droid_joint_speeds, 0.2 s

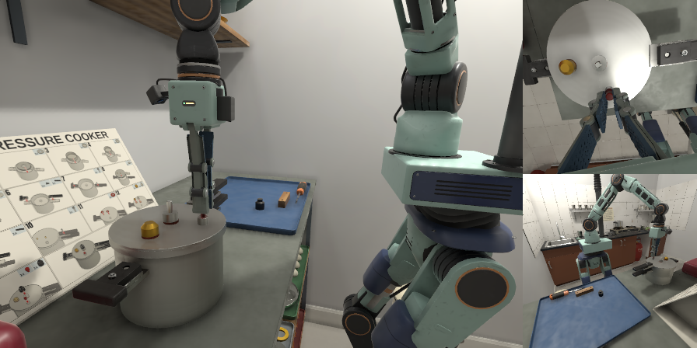R joints -59 37 -28 95 20 53 14, 437 327 978, 0 0 -100, 16 -99 0, 12. Torso joints 401. Base. Camera 235 719 1124, 25 -94 -23, -97 -26 2

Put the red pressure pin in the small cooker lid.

[0.01, 0.03, 0.02, 0.01, 0.01, -0.04, -0.01, 1.00, 0.000, 0.000, 0.000, 0.00]
